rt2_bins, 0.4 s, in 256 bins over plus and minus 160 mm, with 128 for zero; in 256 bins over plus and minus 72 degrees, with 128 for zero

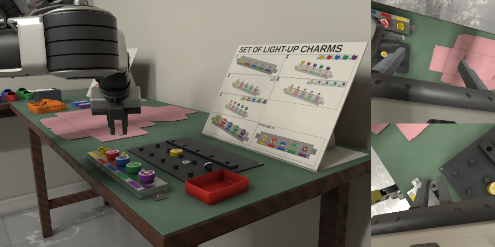R 442 -73 852, 21 52 -83, 91 -41 -3, 19. L 403 61 1021, 0 0 -100, 0 100 0, 110. Base. Camera 123 -877 1051, 53 82 -22, 84 -55 -3

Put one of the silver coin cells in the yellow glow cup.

0 98 126 116 137 122 164 218 128 128 128 128 128 128 0 128 128 128
